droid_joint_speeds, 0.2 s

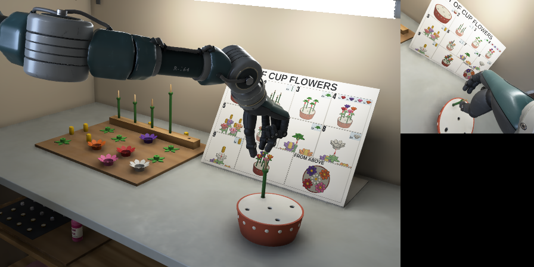R joints 91 115 -101 72 109 -43 -26, 253 -757 169, 4 -2 -100, 90 -44 4, 26, tips 15 26 124, 23 67 125, 7 67 125, -10 41 66, -22 39 59. Torso joints 751. Base. Camera -699 -898 543, 90 26 -34, 29 -96 3

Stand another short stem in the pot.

[-0.44, 0.17, 0.28, 0.93, -0.68, 0.27, 1.14, 0.73, 0.000, 0.000, 0.000, 0.000, 0.000, 0.000, 0.000, 0.000, 0.000, 0.000, 0.000, 0.000, 0.000, 0.000, 0.000, 0.005, 0.000, 0.000, 0.00]
